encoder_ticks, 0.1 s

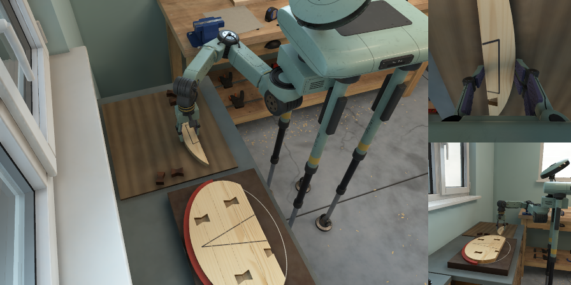R joints 76 97 -79 128 -78 94 -39, 589 -73 39, -1 0 -100, 100 4 -1, 57. Torso joints 562. Base. Camera 777 874 1097, -20 -62 -76, -96 29 1
2914,3149,1148,3499,1166,3122,1599,57,562,0,0,2048

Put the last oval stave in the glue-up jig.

2914,3153,1153,3497,1172,3125,1598,47,562,0,0,2048
